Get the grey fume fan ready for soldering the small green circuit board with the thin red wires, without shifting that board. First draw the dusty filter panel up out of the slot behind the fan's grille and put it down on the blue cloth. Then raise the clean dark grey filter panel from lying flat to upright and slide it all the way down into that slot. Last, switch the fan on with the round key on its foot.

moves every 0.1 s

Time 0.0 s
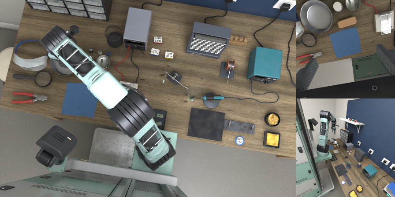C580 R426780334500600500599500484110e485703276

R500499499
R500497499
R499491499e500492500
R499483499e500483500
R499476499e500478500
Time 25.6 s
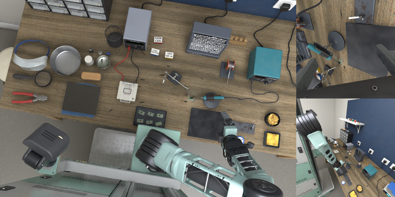C580 R582834279498580559503559420110e572707216

R496527471510513499500e515529482
R497533472509513498500e520537482
R498536478507509499500e523542489
R498539487504505500500e527544501
R498540493502503500500e529541511
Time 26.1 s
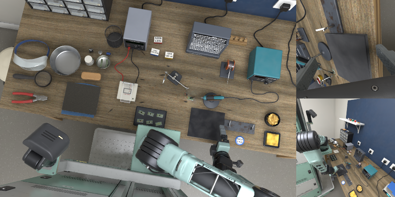C580 R581852268510571569489570430110e582726210

R499536498e526538516
R499530499e520531516
R499520500e514521514
R499513500e510514513
R500507500e507508511
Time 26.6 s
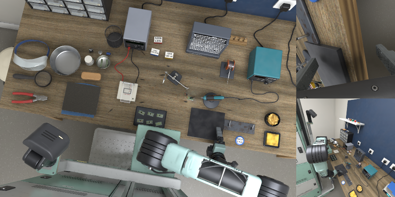C580 R581866267511571570489571430110e592741218

R499504500e505505509
Re502503505
hold
hold
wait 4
R498499500
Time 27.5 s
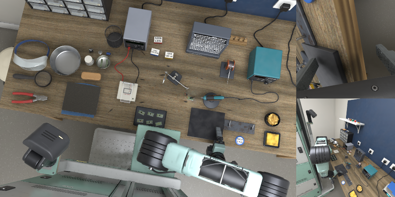C580 R581867267511571570488570430110e593742220

hold
hold
R499501500e502503504
R499504500e505506510
R499506499e506508511
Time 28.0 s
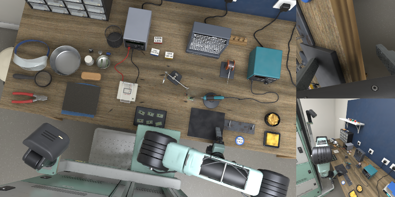C580 R581868267511571570489570430110e594743222

R498507498e505509508
R497506493e504507506
R495505487e503506506
R494505481e503504507
R493505478e501503501
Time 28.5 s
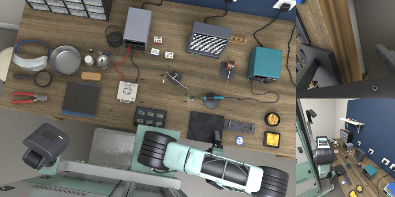C580 R580868263512569572489573432110e595746224

R494505475e499502496
R494505474
R495504478
R496502484e501500504
R498497490497500500500
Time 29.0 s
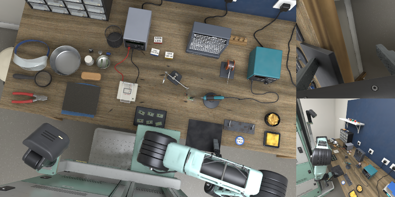C580 R578868253511569571489572432110e594746220

R500492496500499500487
R502490500507499499500e501501501
R504491501513498498475e503515499
R505493501517497498500e502523492
R506493500519497498462e501525489
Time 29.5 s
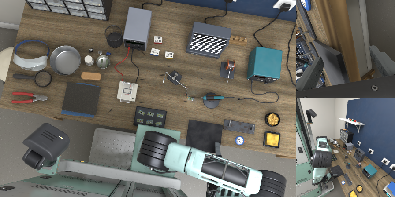C580 R580864253510554584493584446073e595750220

R506494500519497497500e502530493
R506494500519498497488e503534498
R506493500519498498500e503532500
R506493500519497498488e502534500
R506493499519497497500
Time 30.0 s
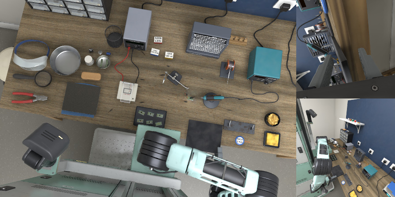C580 R584861253506523597497597477048e596766219

R505494499519497497492
R504494498517498498500
R503495499513499498500
R502497499507499499500
hold
